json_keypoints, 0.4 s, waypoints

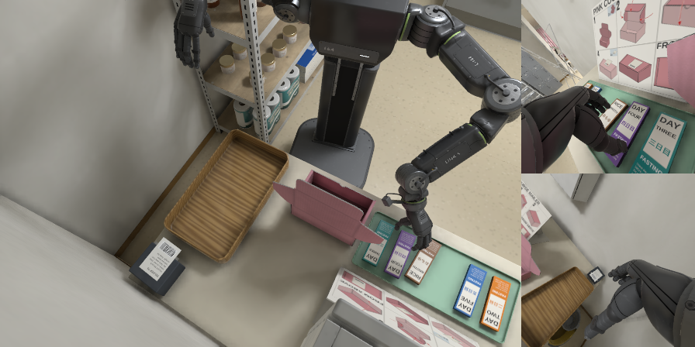R 486 -295 560, 0 0 -100, 100 0 0, 81, tips 13 -10 103, 18 89 104, 3 90 105, -11 90 102, -24 88 86. L 618 317 107, 20 -10 -97, -61 -79 -4, 60, tips 13 -3 105, 17 -75 105, 4 -75 105, -10 -76 102, -23 -76 91. Base. Camera 1021 84 1162, -40 -21 -89, -33 94 -7
{"right": {"points": [486.4, -294.6, 679.8, 435.8, -294.5, 559.9, 536.4, -294.5, 559.7], "thumb": [12.5, -10.4, 103.3], "index": [17.7, 89.0, 104.3], "middle": [3.3, 89.6, 105.3], "ring": [-10.5, 89.9, 102.2], "little": [-23.7, 87.8, 85.8]}, "left": {"points": [594.4, 329.2, 223.7, 594.0, 285.1, 105.1, 642.6, 348.1, 108.4], "thumb": [13.0, -3.0, 104.7], "index": [17.4, -75.2, 105.3], "middle": [3.6, -75.3, 105.4], "ring": [-10.3, -75.9, 102.2], "little": [-22.7, -76.2, 91.3]}, "base": [0.0, 0.0, 0.000]}

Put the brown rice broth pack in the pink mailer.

{"right": {"points": [486.3, -294.4, 679.9, 435.8, -294.3, 560.0, 536.4, -294.3, 559.9]}, "left": {"points": [614.4, 395.1, 209.3, 629.0, 353.9, 90.8, 653.7, 428.7, 94.1], "thumb": [13.1, -2.7, 104.7], "index": [17.4, -75.0, 105.3], "middle": [3.7, -75.2, 105.4], "ring": [-10.3, -76.0, 102.2], "little": [-22.8, -77.0, 91.3]}, "base": [0.1, -0.2, 0.000]}
